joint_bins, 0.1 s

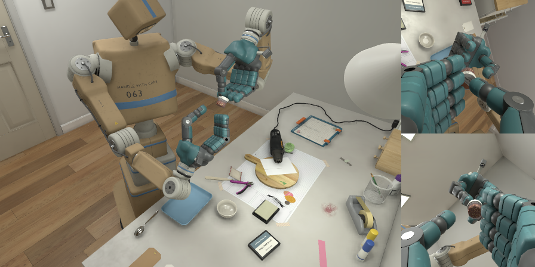R joints 54 -5 45 139 -93 52, 562 108 1130, -30 62 73, 42 77 -48, 43, tips 0 -36 180, 43 33 184, 14 33 184, -14 33 184, -43 33 184. L joints 63 52 105 95 -107 155, 532 182 1193, 30 -60 -74, -1 -78 63, 7, tips 0 16 177, 43 -17 182, 14 -17 182, -14 -17 182, -43 -17 182. Torso joints 418. Camera 1215 -252 1605, -72 36 -59, 44 90 0

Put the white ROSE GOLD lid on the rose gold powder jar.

128 128 128 128 128 128 71 128 128 128 128 128 128 128 128 128 128 128 128 128 128 128 129 127 129 127 128 131 0 128 128 128 128 128 128 128 128 128 128 128 128 128 128 128 128
